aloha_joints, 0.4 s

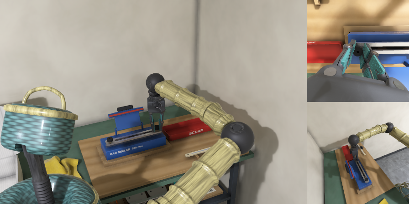R joints 110 34 84 92 107 95 -144, 776 -91 955, 0 1 -100, -38 92 1, 23. Torso joints 435. Camera -472 -502 1777, 84 28 -47, 30 -95 -3
[1.924, 0.589, 1.467, 1.610, 1.872, 1.651, -2.517, 0.20, 0.435]

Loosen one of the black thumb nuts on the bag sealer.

[1.924, 0.589, 1.468, 1.609, 1.872, 1.652, -2.530, 0.32, 0.435]
